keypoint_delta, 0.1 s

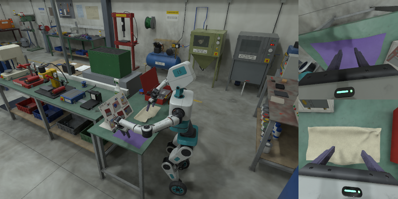R 7 1146 1780, -25 96 16, 59 2 81, 110. L -226 1160 1304, 19 94 29, -84 0 54, 50. Base. Camera 1219, 0 50 87, 100 0 0

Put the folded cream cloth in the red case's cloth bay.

R507503485499499493475495509 L500500500 B500500500
